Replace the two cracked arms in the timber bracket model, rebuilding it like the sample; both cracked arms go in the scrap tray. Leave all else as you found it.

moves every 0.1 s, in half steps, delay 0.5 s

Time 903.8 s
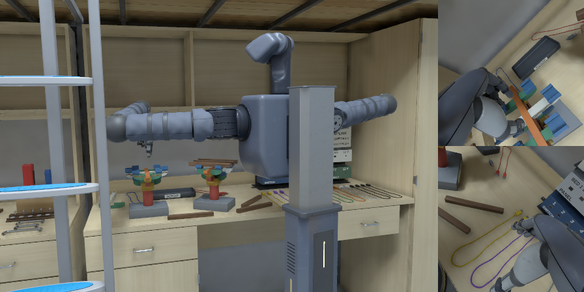C507 R578583680491596474431512571096t515488623i521606624m504606625r487607622l472604602e662505644 L413553641500600500514500401025t515481625i515425626m506456574r490460566l479461559e412519538

R507498497
L502498499
L496502502500502500500
L496504502
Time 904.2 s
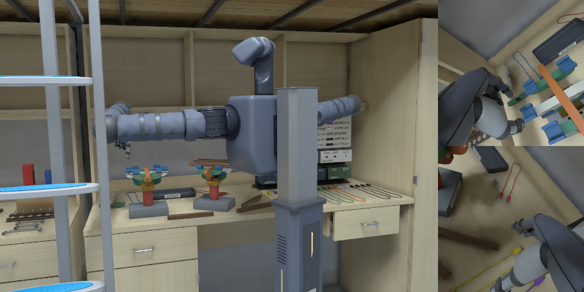C507 R556583694494596473424513563096t515488623i521606624m504606625r487607622l472604602e648504663 L396554638500600500524500403025t515481625i515425626m506456574r490460566l479461559e408519535

hold
hold
hold
hold
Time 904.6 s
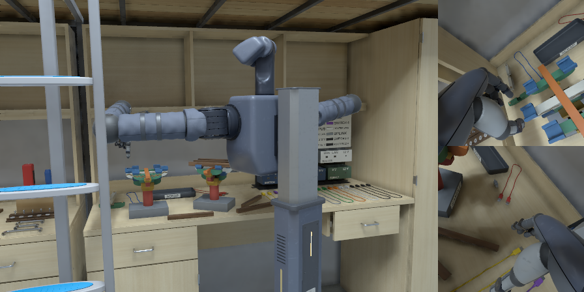C507 R558582693493596474424512563096t515488623i521606624m504606625r487607622l472604602e648504662 L397553638500600500524500403025t515481625i515425626m506456574r490460566l479461559e408519535

L498508501 B500500500
L501514502
L503526503
L502532504
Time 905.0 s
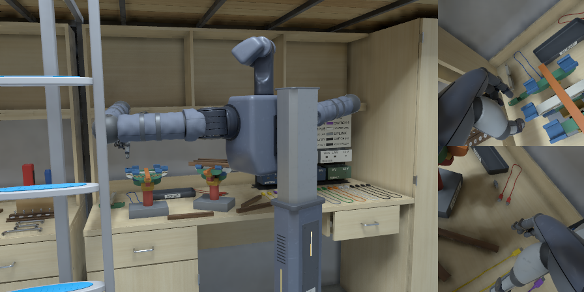C507 R557582694493596474424512563096t515488623i521606624m504606625r487607622l472604602e648504662 L397553638500600500524500403025t515481625i515425626m506456574r490460566l479461559e408519535

L501530502
L500520500
L500510500
hold
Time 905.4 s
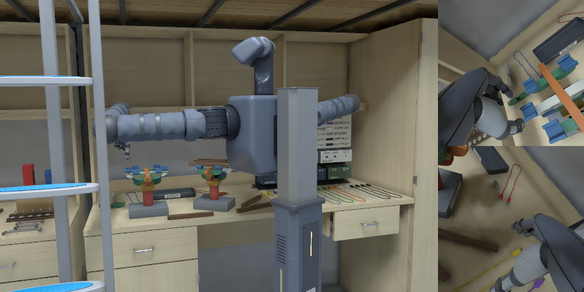C507 R557582694493596474424512563096t515488623i521606624m504606625r487607622l472604602e648504662 L397555638500600500524500403025t515481625i515425626m506456574r490460566l479461559e408520535

hold
L500506500498502501500
L499514498
L499526498
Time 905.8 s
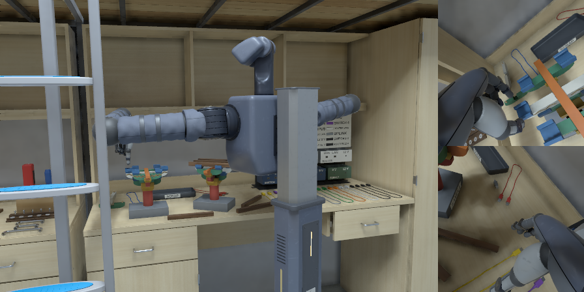C507 R557582694493596473424512563096t515488623i521606624m504606625r487607622l472604602e648504662 L397561638500600500524500403025t515481625i515425626m506456574r490460566l479461559e408521535

L499530498500502500500t500494500i500506500
L500528500i500507500
L500520500t500494500i500508500
Lt500495500i500508500
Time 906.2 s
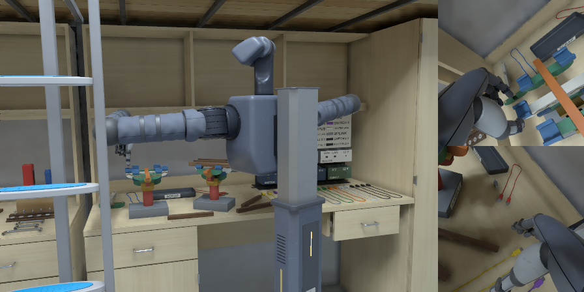C507 R557583694493596473424512563096t515488623i521606624m504606625r487607622l472604602e648504662 L397562638499600499523500403025t515481625i515425626m506456574r490460566l479461559e408521535

L500502500t500495500i501508500
Lt500498499i500505499
Lt501495499i501506498m500500498r500499498l500500498
Lm500500497r500500497
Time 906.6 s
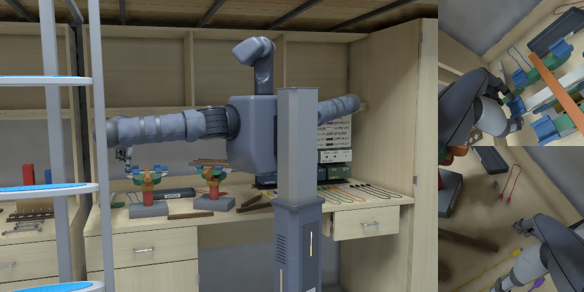C507 R557582694493596473424512563096t515488623i521606624m504606625r487607622l472604602e648504662 L397568638500600499522500402017t515476625i515431626m506456574r490460566l479461559e408523535

Li501504499l500500497
Lt500495499m500500497r500500497
L500492500
L500482500m500500497l500499498
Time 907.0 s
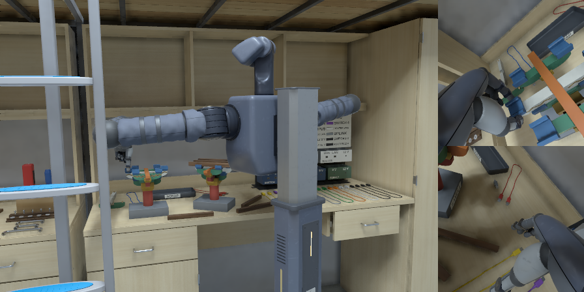C507 R557582694493596474424512563096t515488623i521606624m504606625r487607622l472604602e648504662 L397568638499600499522500402015t515476625i515434626m506456574r490460565l479461559e408523535

L498468496500502500500
L494458492500506500500
L478458479500516500500
L464464468499526498500
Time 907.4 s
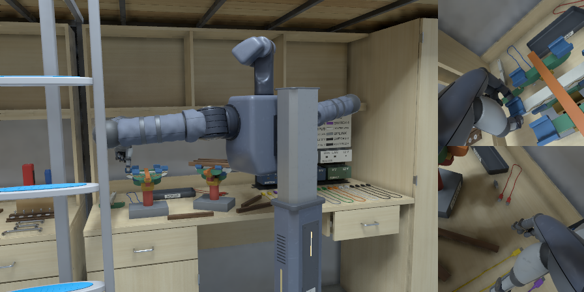C507 R557582694493596474424512563096t515488623i521606624m504606625r487607622l472604602e648504662 L397568638500600499522499402015t515475625i515434626m506456571r490460562l479461556e408523535

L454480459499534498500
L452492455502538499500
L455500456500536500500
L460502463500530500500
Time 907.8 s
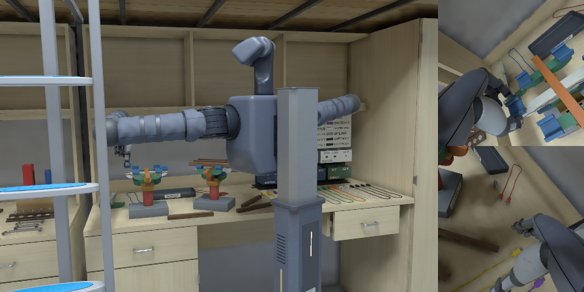C507 R557583694493596473424512563096t515488623i521606624m504606625r487607622l472604602e648504662 L395560636499600499516500401015t515475625i515434626m506456568r490460561l478460555e408521534

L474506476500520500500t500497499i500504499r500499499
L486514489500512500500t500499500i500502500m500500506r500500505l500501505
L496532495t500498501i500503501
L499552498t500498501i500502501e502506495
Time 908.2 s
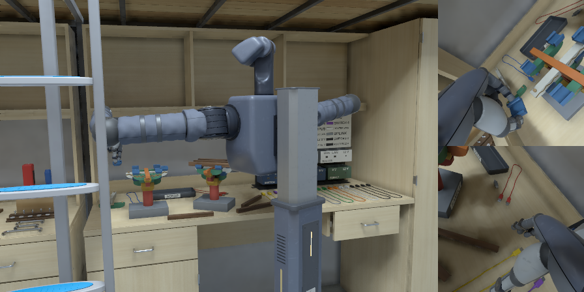C507 R557582693493596473424512563096t515488623i521606624m504606625r487607622l472604602e648504662 L385557627500600500491500400011t515472624i516437625m506456568r490460561l478460555e409521531

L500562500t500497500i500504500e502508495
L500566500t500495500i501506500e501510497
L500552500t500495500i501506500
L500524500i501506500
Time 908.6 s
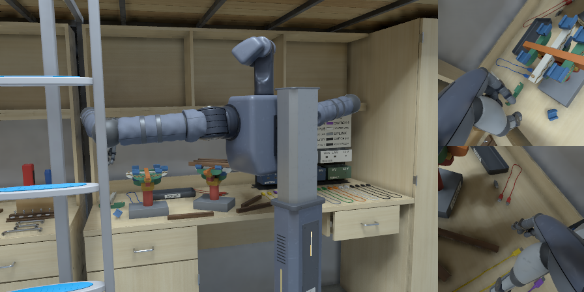C507 R557582694493596474424512563096t515488623i521606624m504606625r487607622l472604602e648504662 L382561623500600500480500402007t515470624i516440625m507456573r490460565l478461558e409522531

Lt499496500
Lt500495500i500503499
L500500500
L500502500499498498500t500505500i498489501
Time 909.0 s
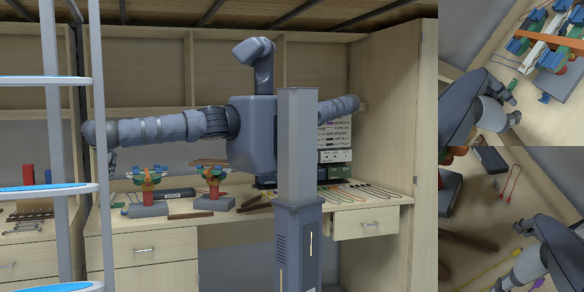C507 R557583694493596473424512563096t515488623i521606624m504606625r487607622l472604602e648504662 L382574623500600500480500402000t515466624i517445626m506456574r490460566l478461560e409524530

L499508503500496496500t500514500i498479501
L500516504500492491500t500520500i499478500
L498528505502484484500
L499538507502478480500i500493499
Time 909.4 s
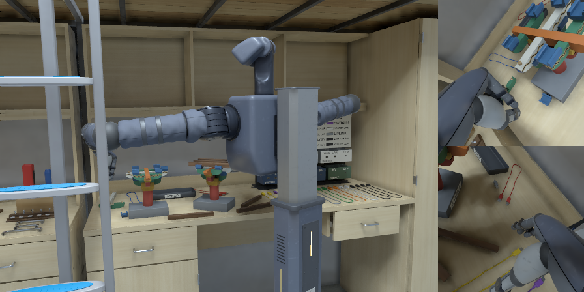C507 R557582694493596474424512563096t515488623i521606624m504606625r487607622l472604602e648504662 L382574623500600500480500402000t515462625i517449626m506456574r490460566l478461560e409524530

L498544510502476475500
L498548512502474475500
L498548512502474475500
L498548510501474473500
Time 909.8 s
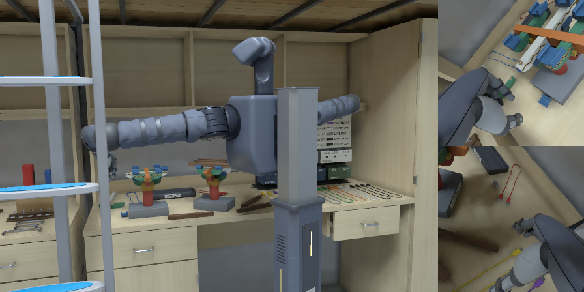C507 R557582694493596474424512563096t515488623i521606624m504606625r487607622l472604602e648504662 L382577624505600500485501401018t515476625i515429626m506456574r490460566l478461560e409525531

L498548510503474472500
L500550511504474474500
L504554509502474475500
L509556511501478478500
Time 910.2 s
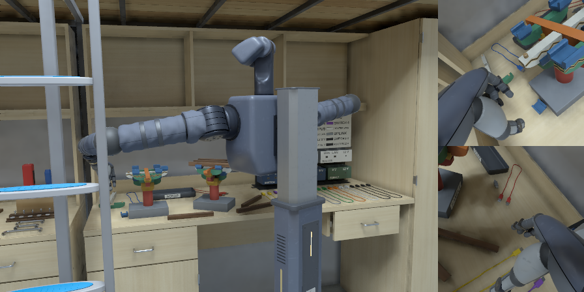C507 R557582694493596473424512563096t515488623i521606624m504606625r487607622l472604602e648504662 L382588627525597505506503400026t515481625i515425625m506456574r490460566l478461560e409530534

L513554510502484484500e503520512
L515546509500490491500
L513532505
L511520504500498500500
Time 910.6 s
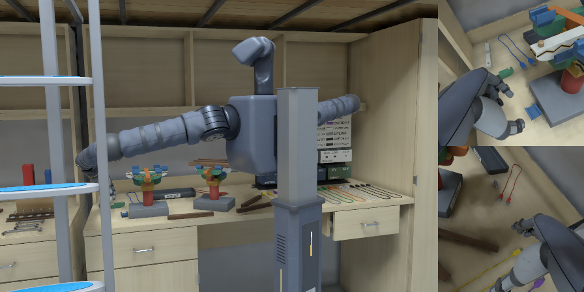C507 R557582694493596474424512563096t515488623i521606624m504606625r487607622l472604602e648504662 L383598629542590513526502403026t515482625i515425625m506456574r490460566l478461560e410536536

L505508502
hold
L500500500
hold
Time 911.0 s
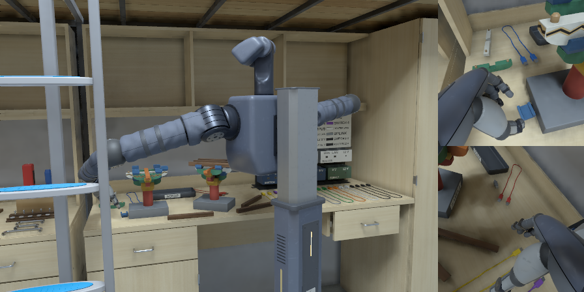C507 R557582694493596474424512563096t515488623i521606624m504606625r487607622l472604602e648504662 L386607631548586517534500406026t515482625i515425625m506456574r490460566l478461560e410539538

L500502500
L503508501
L508514503
L511522504
L511526506500502500500
L513524505
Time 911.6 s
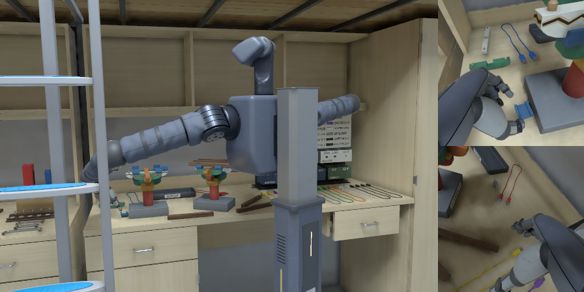C507 R557582694493596473424512563096t515488623i521606624m504606625r487607622l472604602e648504662 L387609632548586517534500406026t515482625i515425625m506456574r490460566l478461560e411540539

L512520503
L510516502
L506512504
hold
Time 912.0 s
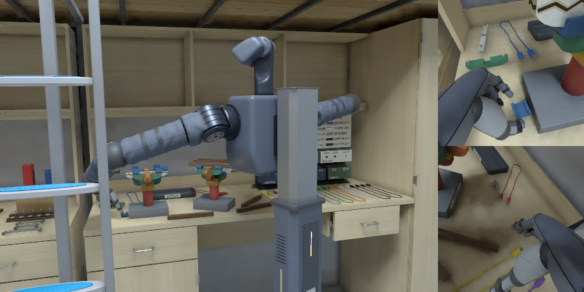C507 R557582694493596473424512563096t515488623i521606624m504606625r487607622l472604602e648504662 L388614632548586517534500406026t515482625i515425625m506456574r490460566l478461560e411543540

hold
Lt500496500i500503500
Lt500493500i500505500
Li500505500
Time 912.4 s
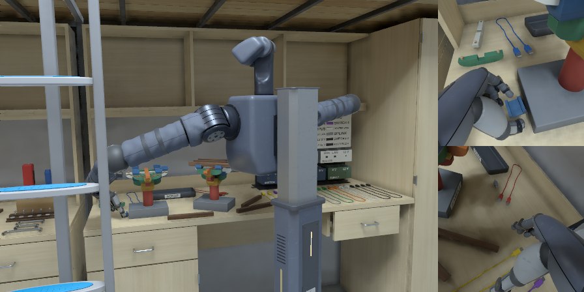C507 R557582694493596474424512563096t515488623i521606624m504606625r487607622l472604602e648504662 L391617633548586517533500406026t515482625i515425625m506456574r490460566l478461560e412544541

Lt500495500i500505500
Lt500495500i500505500
Lt500495500i500505500
Lt500499500i500502500
Lt500495498i500506498m500500499r500500499l501500499
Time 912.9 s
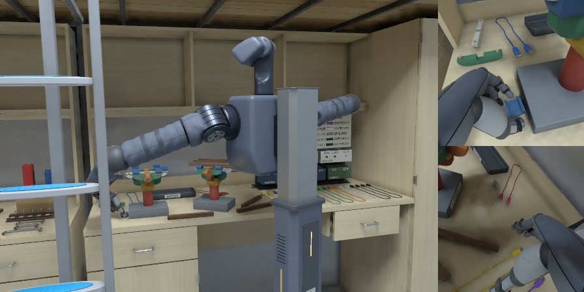C507 R557582694493596474424512563096t515488623i521606624m504606625r487607622l472604602e648504662 L391618633548586517534500406022t515479625i515427625m506456574r490460566l478461560e412545541

Lt501494498i501507498m500500497r500500497l501500497
Lt501491498i501508498
Lm500500497r500500497
Lm500500497r500500497l500500498
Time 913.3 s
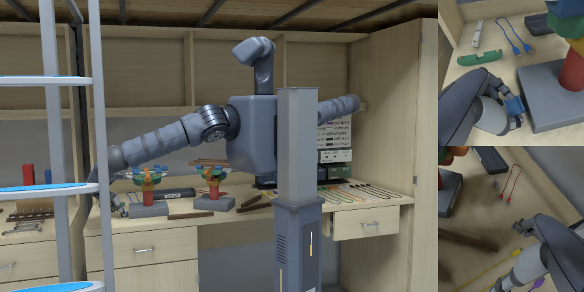C507 R557582694493596474424512563096t515488623i521606624m504606625r487607622l472604602e648504662 L391618633548586517533500406015t515473625i515431626m506456574r490460566l478461560e412545541

Lm500500497l500500498
Lm500500497r500500497l500500498
L499496498
L494490496502498499500m500500497r499499498l500499498
L488486488502488499500
L482490478499478498500
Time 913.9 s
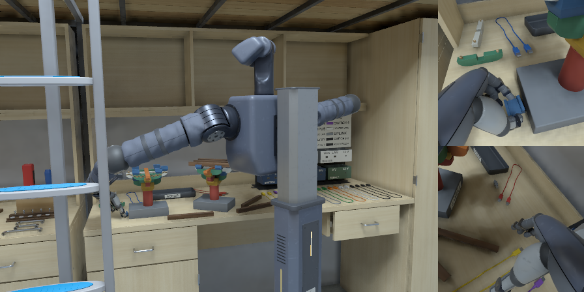C507 R557582694493596474424512563096t515488623i521606624m504606625r487607622l472604602e648504662 L391618633548586517533500406014t515473624i515432625m507456570r490460562l479461556e412545541

L478494470500470500500
L477496467500464500500
L477496467500464500500
L478496470500468500500
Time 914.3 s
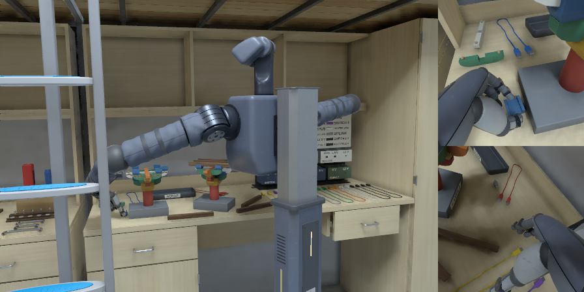C507 R557583694493596473424512563096t515488623i521606624m504606625r487607622l472604602e648504662 L389616632548586519537500407014t515473624i515432625m507456566r490459559l478460554e412543539

L484498479500476500500
L489500485500484500500
L495500493500492500500
hold
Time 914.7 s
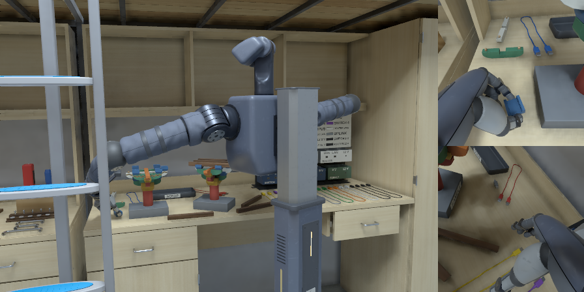C507 R557582693493596473424512563096t515488623i521606624m504606625r487607622l472604602e648504662 L384615626542586530558500419014t515473624i515432625m507456566r490459559l478460553e412539530

hold
L500504500498500501500
L500510500497500503500t500494499i501506499r500499499
L500512500495500504500t500498500i500502500r500499500
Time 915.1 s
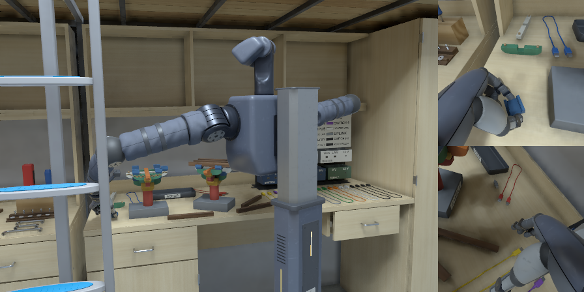C507 R557582694493596473424512563096t515488623i521606624m504606625r487607622l472604602e648504662 L382615623538586535568500427014t515473624i515432625m507456566r490459559l478460553e412536526

L502512499495500504500t500501500i500499500r500501500
Lt500502500i500498500r500501500
L500502500t500503500i500497500
Lt500504500i500496500
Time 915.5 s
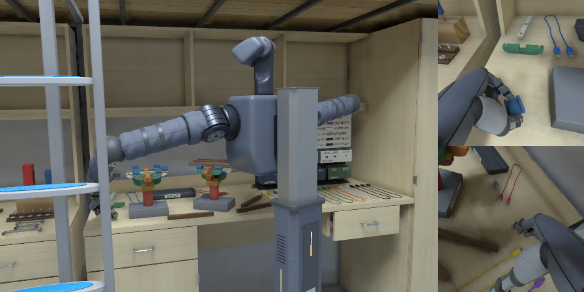C507 R557582694493596473424512563096t515488623i521606624m504606625r487607622l472604602e648504662 L381616623537586535569500427014t515473624i515432625m507456566r490459559l478460553e412536527

Lt500507500i500495500m500501504r500500503l500501502
Lm500500506r500500504l500501504
Lm500500506r500501504
Lm500500505r500501503l500500503
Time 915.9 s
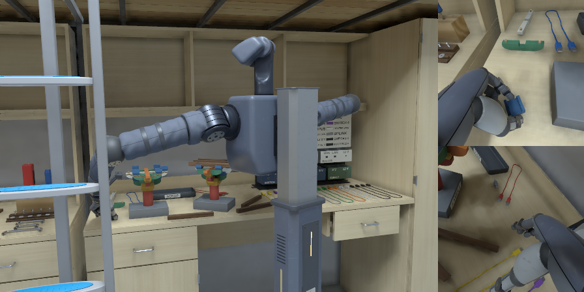C507 R557582694493596473424512563096t515488623i521606624m504606625r487607622l472604602e648504662 L382617623535588533569500427017t515475625i515430626m507456566r490459559l478460553e412536527

Lr500500502l501500502
L500492500r500500502e496488502
L500482500r500500502l501500501
L500470500r500500502l500500501
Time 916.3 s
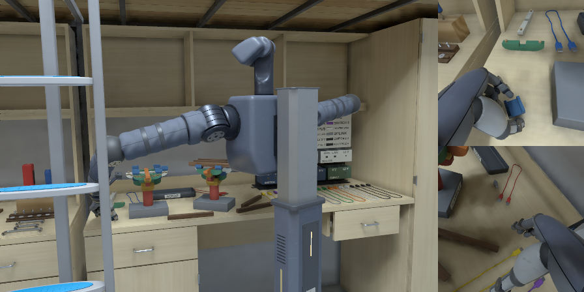C507 R557582694493596474424512563096t515488623i521606624m504606625r487607622l472604602e648504662 L381617623535588533569500427026t515481625i515425626m507456571r490460562l478461556e412536527

L502460499
L500440500
L500420500
L502404499
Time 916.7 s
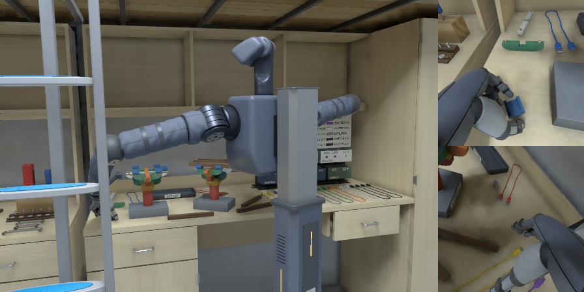C507 R557583694493596473424512563096t515488623i521606624m504606625r487607622l472604602e648504662 L381615623535588533569500427026t515482625i515425626m507457574r490460565l479461558e412534527

L502394499
L500390500
L501390502
L501392502
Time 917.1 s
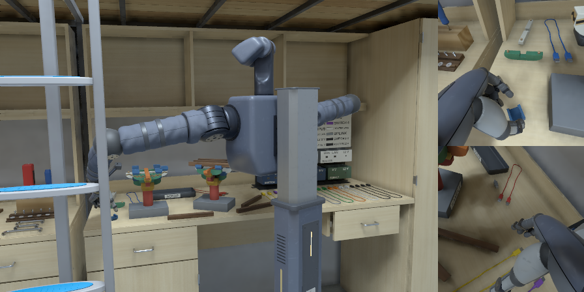C507 R557582694494596473424512563096t515488623i521606624m504606625r487607622l472604602e648504662 L381606623535588533569500427026t515482625i515425626m507457574r490460566l478461559e412530525

L501396502
L501410502
L508430503498502501500t500499500
L527458512496508506500
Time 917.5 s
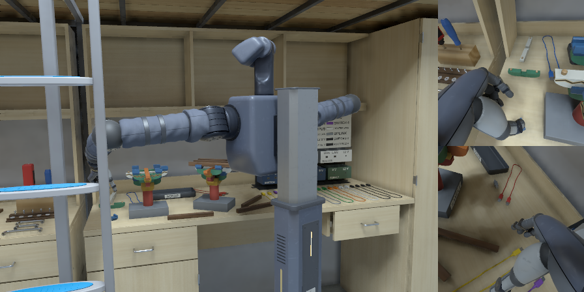C507 R557582694493596473424512563096t515488623i521606624m504606625r487607622l472604602e648504662 L382583623535588533569500427026t515482625i515425626m507457574r490460566l478461559e413523519

L547480523493514509500
L570492535489520516500e488494523
L588496542489524520500e487494530
L599498547488526523500e485496535
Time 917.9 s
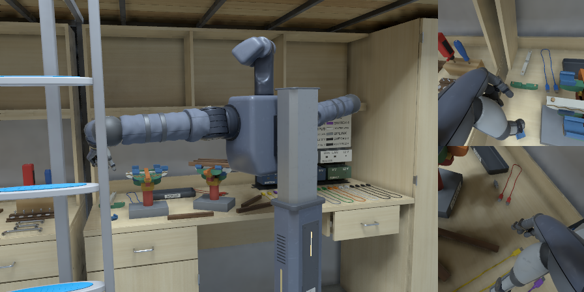C507 R557582694493596473424512563096t515488623i521606624m504606625r487607622l472604602e648504662 L382562623535588533569500427026t515482625i515425626m507457574r490460566l478461559e414520516

L601500546488526523500e482498549
L599498547488528523500e482496558
L599498547488528523500
L599498547488526523500
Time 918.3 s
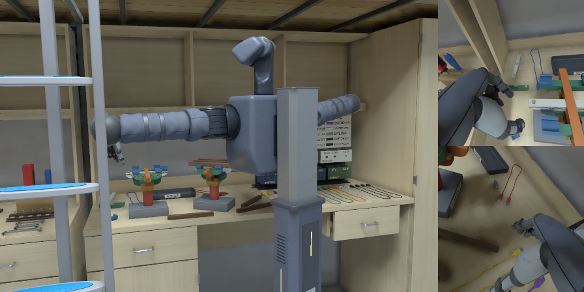C507 R557582694494596474424512563096t515488623i521606624m504606625r487607622l472604602e648504662 L396558629528593522558502419025t515481625i515425626m507457574r490460566l478461559e412518520

L596498545490524522500
L581502537491522519500
L562506528493518514500
L535512515495510509500
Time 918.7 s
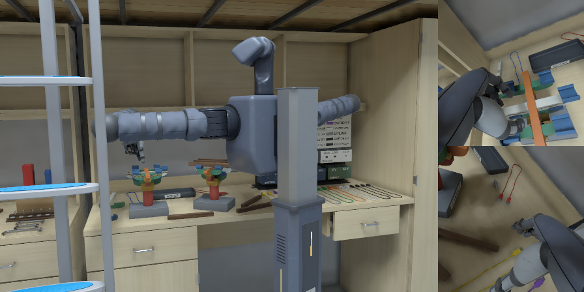C507 R557582694494596474424512563096t515488623i521606624m504606625r487607622l472604602e648504662 L414558637517598510542502409025t515481625i515425626m507457574r490460566l478461559e410518528

L515516504
L504512500
hold
hold
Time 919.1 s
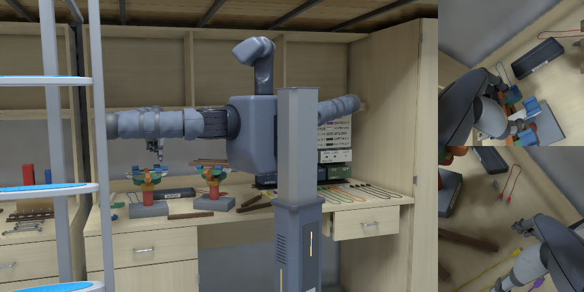C507 R557583694493596473424512563096t515488623i521606624m504606625r487607622l472604602e648504662 L432558646502600501526501403025t515481625i515425626m507457574r490460566l478461559e407517545

hold
L497508499
L496516500e498496496
L496526500500498500500e499504494
